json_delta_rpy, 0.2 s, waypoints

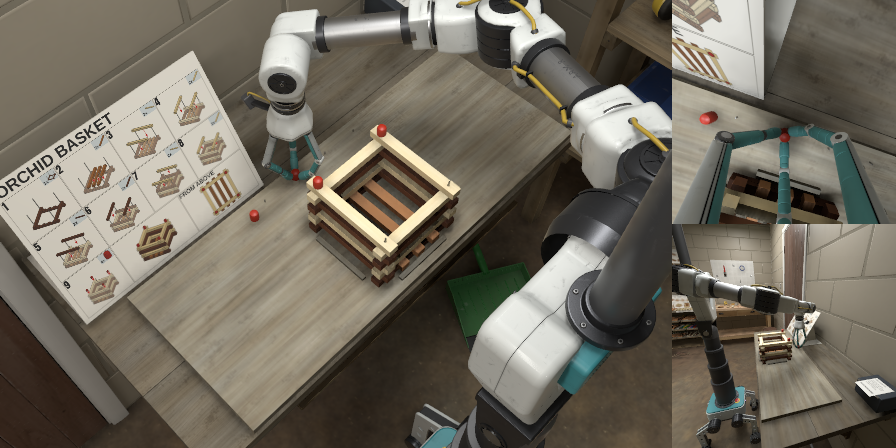R 610 -118 37, 0 0 -100, -18 -98 0, 13, tips 0 -11 199, 12 7 200, -11 7 200. Base. Camera -75 430 1264, 38 -36 -85, -70 -71 -1

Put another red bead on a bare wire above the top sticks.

{"arm": {"position": {"x": -0.3, "y": -0.9, "z": 7.7}, "grip": 0.00, "thumb": {"thumb_x": 0.0, "thumb_y": 9.8, "thumb_z": -3.3}, "index": {"index_x": -11.7, "index_y": -7.1, "index_z": -4.7}, "middle": {"middle_x": 11.8, "middle_y": -6.3, "middle_z": -4.8}}}
